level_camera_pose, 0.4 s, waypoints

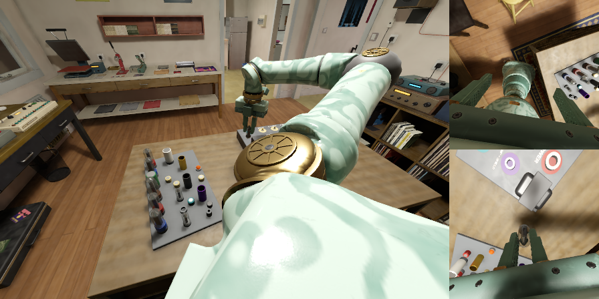R 96 347 561, -1 100 -1, 88 0 -47, 20. L -346 169 21, 0 100 0, 31 0 95, 110. Base. Head -72 39. Camera 546, 0 63 78, 100 0 0
R524587390499600499588500453020 L414542255500600500531500595110 B500500500 E500500

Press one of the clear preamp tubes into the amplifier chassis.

R550590417500600500589500454000
